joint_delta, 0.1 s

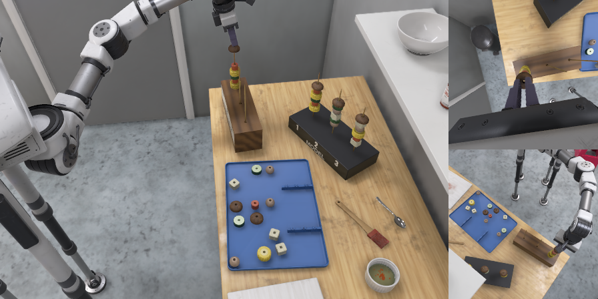R joints -43 108 85 53 76 94 10, 896 150 287, 17 -8 -98, -40 -92 1, 10. Torso joints 494. Base. Camera 277 -837 1044, 33 58 -74, 84 -54 -5

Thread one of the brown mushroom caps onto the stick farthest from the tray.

R590506545365515581554500 B500500500
